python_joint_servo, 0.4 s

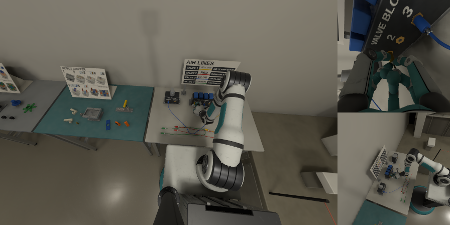R joints 11 66 114 152 61 29, 636 -4 52, 83 26 -50, -56 33 -76, 26, tips 0 -23 144, 9 -1 144, -10 -14 110, 13 -19 86, -11 -1 145. Torso joints 889. Base. Camera 11 192 940, 51 4 -86, 9 -100 0
arm.servo_j([0.190, 1.158, 1.997, 2.651, 1.066, 0.500])
arm.gripper.move(0.026)
arm.move_thumb(0.000, -0.023, 0.144)
arm.move_index(0.009, -0.001, 0.144)
arm.move_middle(-0.010, -0.014, 0.110)
arm.move_ring(0.013, -0.019, 0.086)
arm.move_little(-0.011, -0.001, 0.145)
torso.move(0.889)
base.move(0.000, 0.000, 0.000)

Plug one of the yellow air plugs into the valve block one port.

arm.servo_j([0.191, 1.157, 2.001, 2.650, 1.067, 0.499])
arm.gripper.move(0.029)
arm.move_index(0.020, -0.005, 0.144)
arm.move_middle(-0.013, -0.018, 0.101)
arm.move_ring(0.012, -0.017, 0.094)
arm.move_little(-0.022, -0.005, 0.145)
